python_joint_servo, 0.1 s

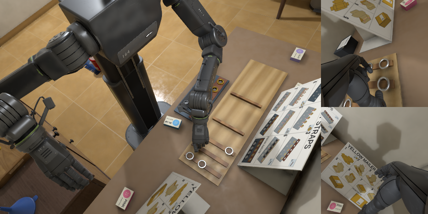R joints -67 66 95 135 88 -81 22, 330 -412 1195, 0 0 -100, 100 0 0, 81, tips 13 -10 103, 18 89 104, 3 90 105, -11 90 102, -24 88 86. L joints 34 18 -71 93 27 -53 17, 427 -69 828, 0 0 -100, -60 80 0, 27, tips 13 -12 91, 13 -67 91, 6 -37 62, -8 -33 56, -18 -33 50. Torso joints 819. Base. Camera 653 -322 1690, -46 28 -84, 72 67 -17
right.servo_j([-1.173, 1.160, 1.664, 2.360, 1.545, -1.407, 0.386])
right.gripper.move(0.081)
right.move_thumb(0.013, -0.010, 0.103)
right.move_index(0.018, 0.089, 0.104)
right.move_middle(0.003, 0.090, 0.105)
right.move_ring(-0.011, 0.090, 0.102)
right.move_little(-0.024, 0.088, 0.086)
left.servo_j([0.588, 0.308, -1.243, 1.621, 0.476, -0.927, 0.291])
left.gripper.move(0.027)
left.move_thumb(0.013, -0.012, 0.091)
left.move_index(0.013, -0.067, 0.091)
left.move_middle(0.006, -0.037, 0.062)
left.move_ring(-0.008, -0.033, 0.056)
left.move_little(-0.018, -0.033, 0.050)
torso.move(0.819)
base.move(0.000, 0.000, 0.000)

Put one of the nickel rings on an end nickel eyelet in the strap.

left.servo_j([0.590, 0.297, -1.258, 1.574, 0.498, -0.877, 0.247])
left.move_index(0.013, -0.066, 0.092)
left.move_middle(0.006, -0.036, 0.062)
left.move_ring(-0.008, -0.034, 0.056)
